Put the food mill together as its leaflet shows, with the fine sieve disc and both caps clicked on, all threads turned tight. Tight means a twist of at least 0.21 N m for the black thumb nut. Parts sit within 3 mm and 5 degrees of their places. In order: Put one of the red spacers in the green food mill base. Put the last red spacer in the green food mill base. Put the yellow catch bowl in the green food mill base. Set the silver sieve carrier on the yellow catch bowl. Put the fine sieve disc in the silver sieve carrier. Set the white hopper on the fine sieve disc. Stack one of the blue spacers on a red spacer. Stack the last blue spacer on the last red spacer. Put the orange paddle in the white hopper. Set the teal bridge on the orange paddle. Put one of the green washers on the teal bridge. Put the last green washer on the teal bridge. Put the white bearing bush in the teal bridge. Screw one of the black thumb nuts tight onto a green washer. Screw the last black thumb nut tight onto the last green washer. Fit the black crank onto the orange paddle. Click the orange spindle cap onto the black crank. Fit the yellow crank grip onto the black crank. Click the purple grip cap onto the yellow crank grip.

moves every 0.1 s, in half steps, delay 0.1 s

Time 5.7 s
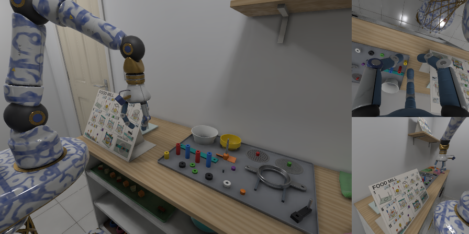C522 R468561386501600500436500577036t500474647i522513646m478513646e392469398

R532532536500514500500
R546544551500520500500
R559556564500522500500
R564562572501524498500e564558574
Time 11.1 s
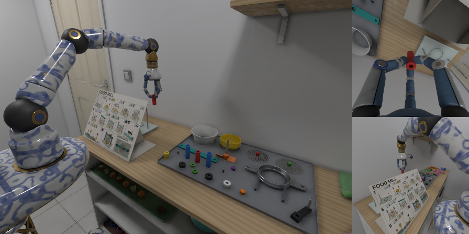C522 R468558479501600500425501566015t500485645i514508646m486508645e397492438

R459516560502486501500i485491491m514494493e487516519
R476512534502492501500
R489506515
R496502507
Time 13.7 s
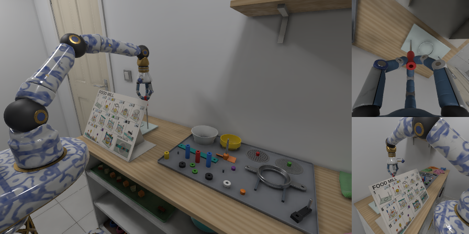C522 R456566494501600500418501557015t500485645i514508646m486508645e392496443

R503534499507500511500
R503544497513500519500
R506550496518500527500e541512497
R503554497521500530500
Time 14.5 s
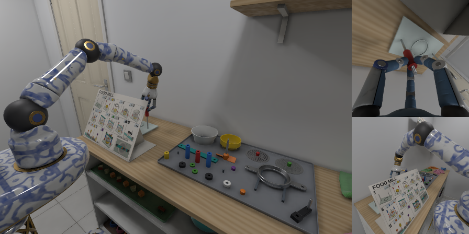C522 R457585494471593521424464554015t500487644i514509646m485509646e408502442

R501564498514500520500
R498562499507500511500e525540508
R496550501t500505499i483488489m516490490
R496536501
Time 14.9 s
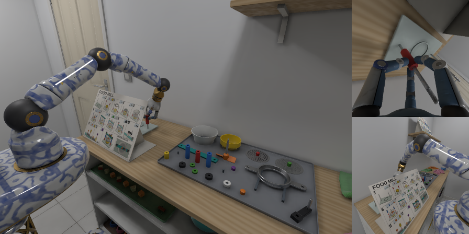C522 R457599494457585530430448549016t500488643i515510646m485510646e418511442

R496528501
R496522501
R497514501t500505499m517492490
hold
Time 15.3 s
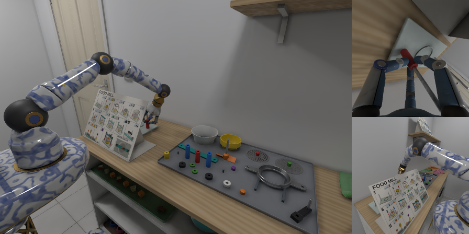C522 R457605494457585530430447549016t500487643i515509646m485509646e420514443

hold
R496500501
Rt500503500i486491492m513493493
Rt500501500i495497498m505498498
Rt500499500i501500500m499500500
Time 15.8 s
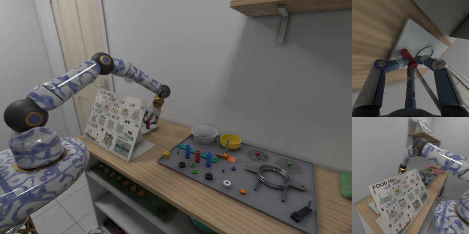C522 R457606494457585530430448549016t500487644i515509646m485510646e420514443

Rt500499500i501501500m499501500
Rt500498500i501501499m499501499
Rt500497500i502501499m499501499
Rt500493501i505502500m495503500
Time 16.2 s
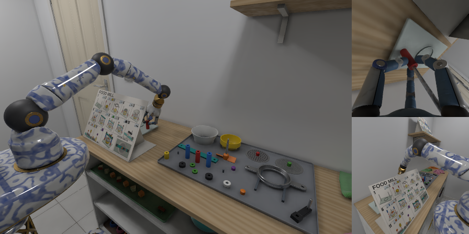C522 R457606494457585530431447549020t500486643i517511646m483511647e420514443

Rt500489502i505502500m495503500
Rt500489503m496502500
Rt500495502i502501500
hold
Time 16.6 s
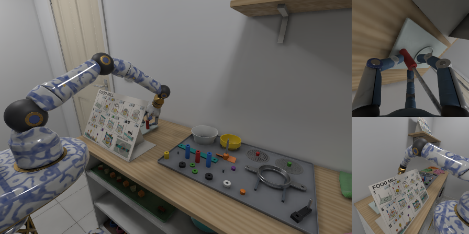C522 R456606494456585530431447549035t500474646i521513646m478513647e420514443

hold
R508486496
R516472491
R526454479
R537442470
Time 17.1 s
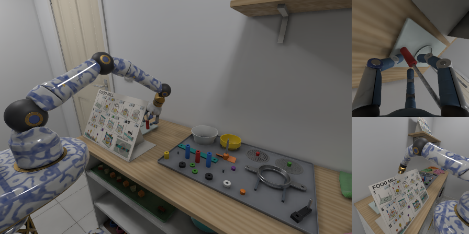C522 R458603493457585530430447549035t500474646i522513646m478513646e420513442

R548444459
R551460450498502499500e520492477
R546476450492520497500e507486485
R539490452484538497500e494480492
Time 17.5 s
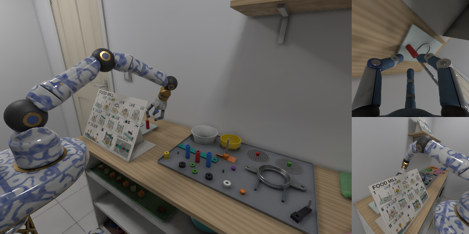C522 R466593486457585530430447549035t500474646i522513646m478513646e424510436

R551500437480550497500e498482489
R567506415478556497500e505488485
R577508402476558496500e511496485
R579508402474558495500
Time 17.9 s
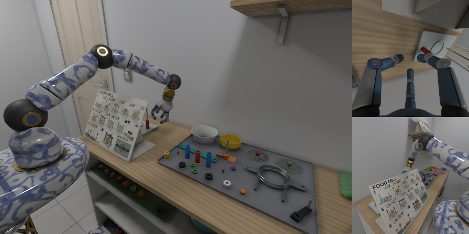C522 R480591470470590531452457577035t500474646i522513646m478513646e424506434

R579508402475558494500
R580508400477558494500
R577508402477558494500e528524491
R579510404477558494500e532534492
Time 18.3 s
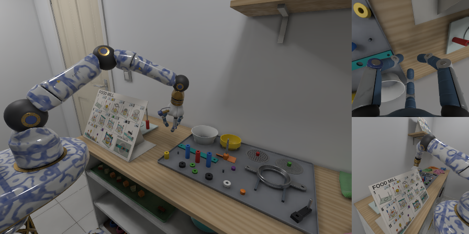C522 R495593451484595525485472595035t500474646i522513646m478513646e429508430

R579510404477556494500e538540487
R579508404477556494500
R574508411479552495500
R563508424480546496500
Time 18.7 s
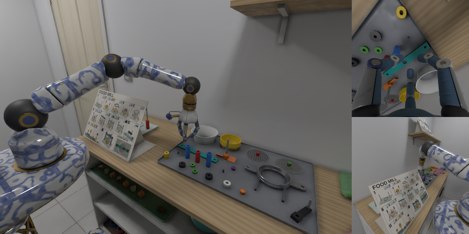C522 R515595426496599511533491594035t500474646i522513646m478513646e438516426

R545506448486532497500
R527502469492520497500
R511500485497510497500
R504500495
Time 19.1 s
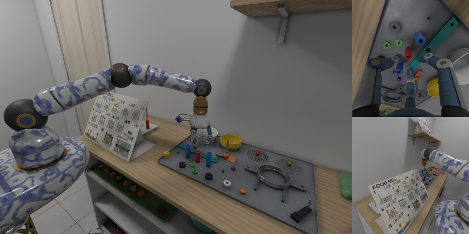C522 R526596413499600501556500583035t500474646i522513646m478513646e445524420

R503500499498500499500
hold
R500500500500500500500
hold
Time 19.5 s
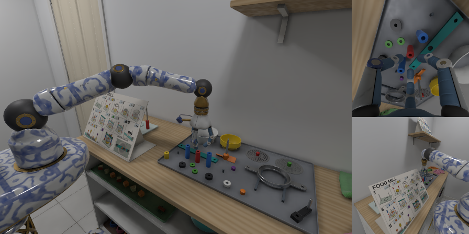C522 R526597412500600500557500582035t500474646i522513646m478513646e446524420

hold
R498508499
R498520499
R498536499
R496544499t500502500i499499500m502499500
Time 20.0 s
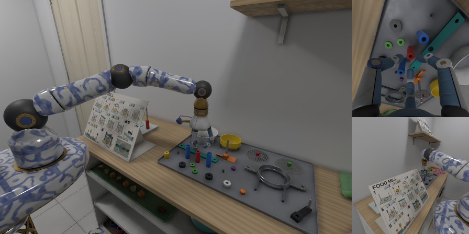C522 R526599412500600500557500582035t500474646i522513646m478513646e446525420

R497538501t500503499i496497499m504497499e501522511
R499526502t500501500i499499500m501499500e501520509
R500514500t500504499i495497498m504497498e499506502
Rt500500501i501501501m499500501
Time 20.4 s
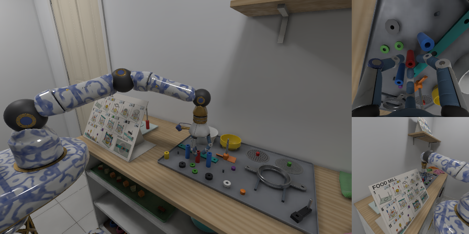C522 R526607413500600500557500582030t500476646i520511646m480512646e446529422

hold
Rt500501501i500500501m500500501
Rt500505500i496498500m504498500
R500500500t500506500m505498500
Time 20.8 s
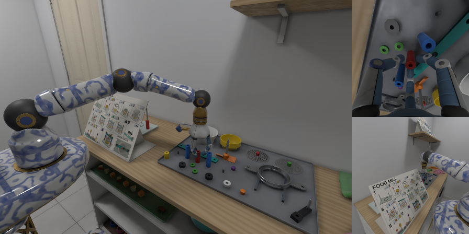C522 R526607412500600500557500582029t500478647i520511647m480511647e446529422

Rt500506500i496497500m505498500
Rt500505500i496497500m505497500
Rt500501499i499499499m502499499
Rt500505497i493496496m507496496
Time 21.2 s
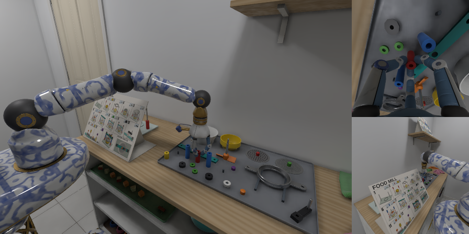C522 R526607412500600500557500582019t500484647i516509647m485509647e446529422

Rt500510495i487493493m513493493
Rt500513494i484491491m515491491
hold
hold
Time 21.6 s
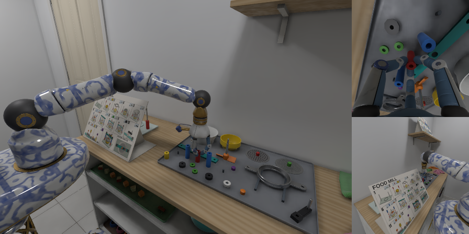C522 R526607412500600500557500582015t500485646i514508646m486508646e446529422

Re499492496
Re502476482
R498500499e506468470
Re505468466
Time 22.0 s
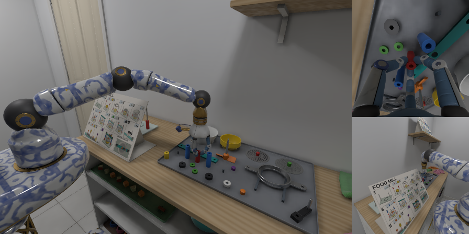C522 R526607412500600500557500582015t500485646i514508646m486508646e447526420

Re506470464
Re508474463
Re506478462
R499498502e507482460
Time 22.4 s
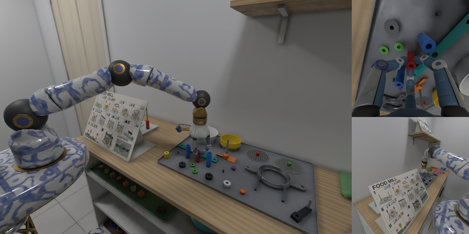C522 R526607412500600500557500582015t500485646i514508646m486508646e448520412

Re508486465
hold
hold
hold
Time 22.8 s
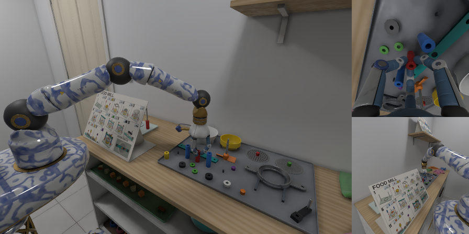C522 R526607412500600499557500582015t500485646i514508646m486508646e449517406

R500484500
R500466500
R497444503
R490426509
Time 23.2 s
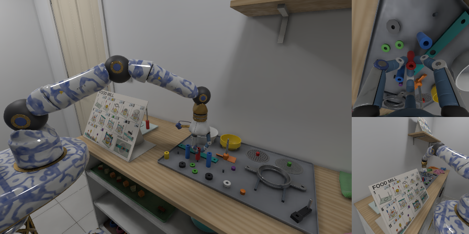C522 R526604412500600500557500582015t500485646i514508646m486508646e449516405

R480424521500498500500
R468428532500492500500
R450436549500478500500
R433440566500464500500
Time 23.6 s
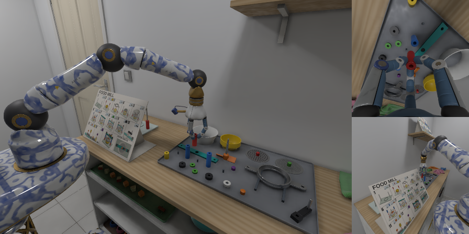C522 R520586418501600500553500585015t500485646i514508646m486508646e443506407

R424440576499460502500
R421440579499464502500
R420442581499468502500
R418446580499470502500
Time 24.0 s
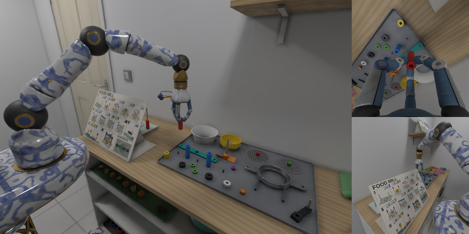C522 R504573434501600500527500596015t500485646i514508646m486508646e429492411

R414454585499470502500
R414462585499470502500
R414468587499466502500
R411474588502462501500
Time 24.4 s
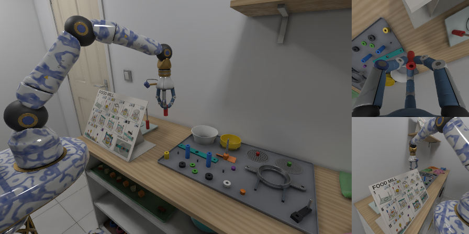C522 R487565451501600499508500600015t500485646i514508646m486508646e417485414

R411484590502458501500
R411490590499454502500
R411496590499458502500
R411498590502464501500
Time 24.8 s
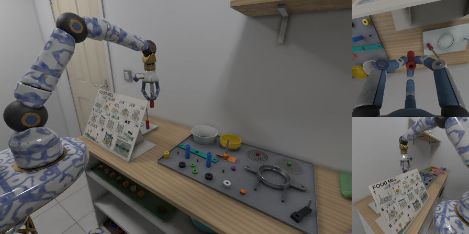C522 R465561473501600500472501596015t500485646i514508646m486508646e409482417

R409500588502464501500
R409500590500464500500
R411500590500464500500m515493492
R411500590501466503500
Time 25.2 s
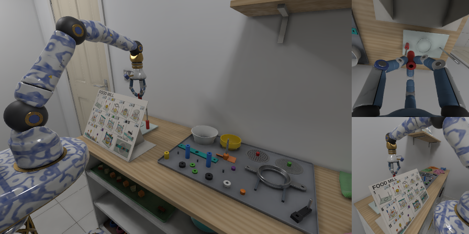C522 R448560491501600500450501586015t500485646i514508646m486508646e403484424

R409500590501466503500
R412500586500466500500
R418500582502468501500
R427500573502472501500
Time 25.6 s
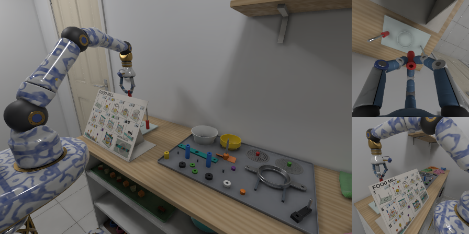C522 R426560513501600500427501568015t500486646i514508646m486509646e399490435

R450500549502480501500
R471500528502488501500
R487498513
R494498504500498500500
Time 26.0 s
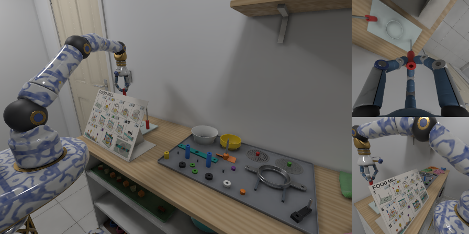C522 R416561522500600500418500558015t500486646i514508646m486509646e396498443

R499500502
hold
hold
hold
hold
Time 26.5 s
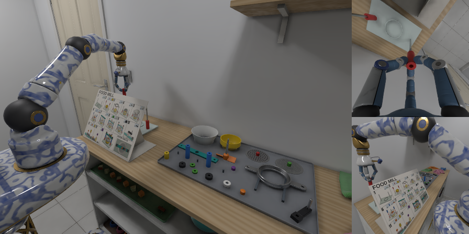C522 R416561523500600500418500557015t500486646i514508646m486509646e396499444

R500508500
R503518499
R503518499
R500510500
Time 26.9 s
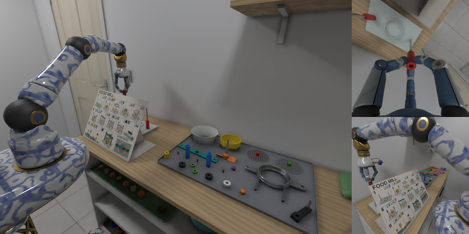C522 R416563523500600500418500557015t500486646i514508646m486509646e396499444

R500508500
R500510500
R500508500i484493491m514491492
hold
